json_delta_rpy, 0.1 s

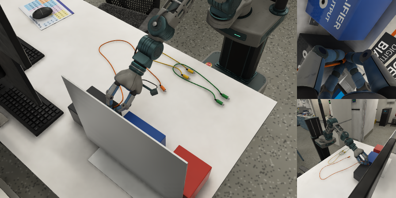R 886 5 112, 83 1 -55, 54 -22 81, 8, tips 0 -19 156, 10 0 158, 0 8 157, -17 0 156. Camera 1213 536 994, -41 -42 -81, -68 73 -4

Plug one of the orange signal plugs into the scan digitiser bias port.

{"arm": {"grip": 0.00}}
